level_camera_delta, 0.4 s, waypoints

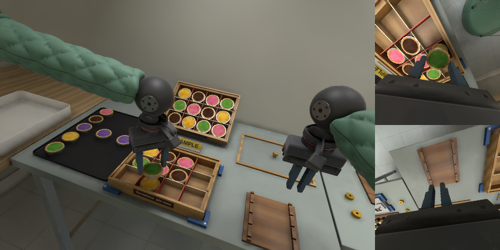R 304 371 364, 0 100 0, -95 0 32, 14. L -52 419 443, 0 100 0, -90 0 -44, 56. Camera 513, 6 53 84, 99 -11 0

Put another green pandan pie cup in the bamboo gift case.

R500500500 L554530480500500499498
